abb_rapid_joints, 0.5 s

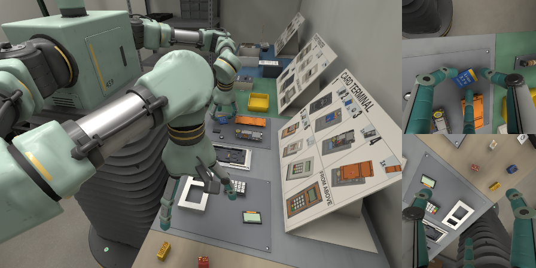R joints 89 56 -83 120 -127 118 14, 420 -269 136, 0 0 -100, -98 -17 0, 142, tips 0 -82 147, 71 41 147, -71 41 147. L joints 77 39 -89 119 -148 132 147, 396 220 33, -10 26 -96, -42 86 28, 48, tips 0 32 147, 28 -16 146, -28 -16 146. Torso joints 322. Base. Camera 517 -521 486, -23 77 -60, 97 26 -3
T_ROB_R: MoveAbsJ [89.2,56.3,-82.6,120.4,-127.0,118.0,14.4], vmax, fine, tool0;
T_ROB_R: g_MoveTo 142.1;
T_ROB_R: Set_thumb [0.0,-81.8,146.7];
T_ROB_R: Set_index [70.7,40.8,146.7];
T_ROB_R: Set_middle [-70.7,40.8,146.7];
T_ROB_L: MoveAbsJ [77.0,39.5,-88.9,118.6,-148.0,132.0,146.7], vmax, fine, tool0;
T_ROB_L: g_MoveTo 48.5;
T_ROB_L: Set_thumb [0.0,32.5,146.7];
T_ROB_L: Set_index [27.9,-15.9,146.5];
T_ROB_L: Set_middle [-27.9,-15.9,146.5];
Set_torso [321.8];
Set_base [0.0,0.0,0.0];

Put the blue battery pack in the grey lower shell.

T_ROB_L: MoveAbsJ [76.3,39.6,-89.1,118.6,-149.0,131.2,147.2], vmax, fine, tool0;
T_ROB_L: g_MoveTo 49.2;
T_ROB_L: Set_thumb [0.0,32.6,146.7];
T_ROB_L: Set_index [28.5,-16.0,146.7];
T_ROB_L: Set_middle [-28.4,-16.0,146.7];
Set_base [0.0,-0.1,0.0];
